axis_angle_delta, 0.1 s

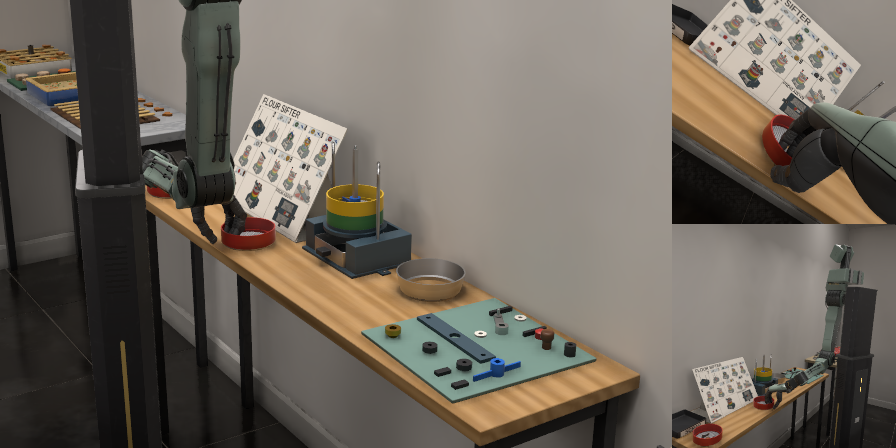R 119 466 32, 21 9 -97, 90 37 23, 25, tips 19 34 149, 27 78 150, 5 78 150, -16 79 145. Base. Camera -81 -2009 966, 18 92 -35, 98 -19 0

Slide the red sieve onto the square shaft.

position: 0.0 0.0 0.0; gripper: 1.6; thumb: 0.0 0.5 0.0; index: 0.0 -0.4 0.0; middle: 0.0 -0.5 0.0; ring: 0.0 -0.4 0.0
base: 0.0 0.0 0.0
